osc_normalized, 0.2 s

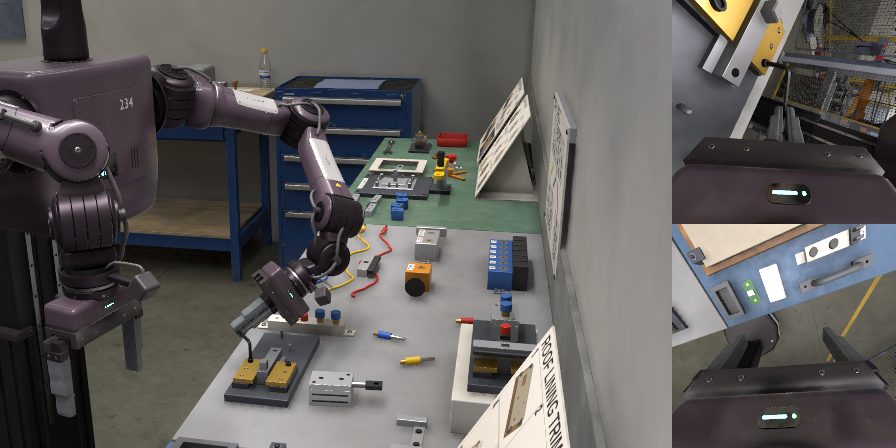R 384 -341 211, 0 0 -100, 0 -100 0, 110. L 293 108 74, -53 -67 -52, -32 -41 85, 4. Base. Camera 1018 -998 694, -41 86 -31, 90 43 -1

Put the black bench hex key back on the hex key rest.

[0.002, -0.004, -0.002, 0.000, 0.000, 0.000, -1.00, 0.008, -0.006, 0.054, -0.003, -0.005, 0.010, 1.00, 0.000, 0.000, 0.000]
